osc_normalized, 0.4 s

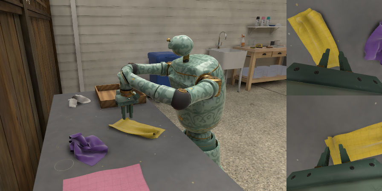R 556 21 72, 3 3 -100, -59 81 1, 29. L 585 177 105, 0 0 -100, 99 12 0, 29. Base. Camera 820 1122 563, -31 -89 -33, -95 32 0

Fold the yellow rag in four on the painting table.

[-0.003, 0.004, -0.013, 0.000, 0.000, 0.000, 0.48, 0.128, -0.110, -0.034, 0.002, -0.008, -0.447, 0.48, 0.000, 0.000, 0.000]
